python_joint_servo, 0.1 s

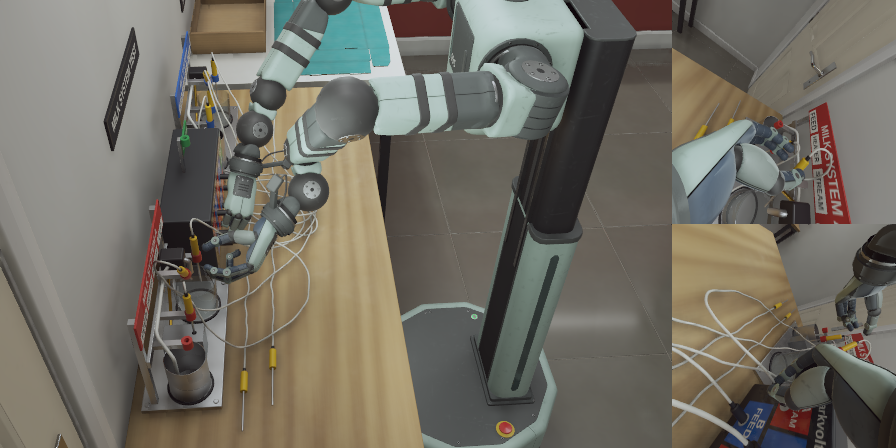R joints 101 -14 24 67 -10 -7 -79, 558 110 97, 34 -1 -94, 1 100 0, 0, tips 14 33 104, 14 46 104, 5 37 57, -8 34 51. L joints 102 17 38 102 83 54 165, 583 291 208, 100 5 -6, 8 -82 57, 22, tips 13 -22 104, 20 -57 105, 5 -56 105, -9 -34 56. Torso joints 834. Base. Camera 437 1113 1039, -6 -73 -68, -100 7 1
right.servo_j([1.761, -0.238, 0.420, 1.166, -0.180, -0.124, -1.387])
right.gripper.move(0.000)
right.move_thumb(0.014, 0.033, 0.104)
right.move_index(0.014, 0.046, 0.104)
right.move_middle(0.005, 0.037, 0.057)
right.move_ring(-0.008, 0.034, 0.051)
left.servo_j([1.784, 0.298, 0.658, 1.773, 1.453, 0.945, 2.874])
left.gripper.move(0.022)
left.move_thumb(0.013, -0.022, 0.104)
left.move_index(0.020, -0.057, 0.105)
left.move_middle(0.005, -0.056, 0.105)
left.move_ring(-0.009, -0.034, 0.056)
torso.move(0.834)
base.move(0.000, 0.000, 0.000)

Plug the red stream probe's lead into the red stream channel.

right.servo_j([1.758, -0.238, 0.419, 1.160, -0.180, -0.126, -1.388])
right.move_thumb(0.015, 0.051, 0.097)
right.move_index(0.017, 0.031, 0.097)
right.move_middle(0.005, 0.036, 0.056)
right.move_ring(-0.008, 0.034, 0.050)
left.servo_j([1.780, 0.293, 0.657, 1.764, 1.457, 0.943, 2.875])
left.move_thumb(0.012, -0.022, 0.104)
left.move_index(0.020, -0.056, 0.105)
left.move_ring(-0.009, -0.034, 0.055)
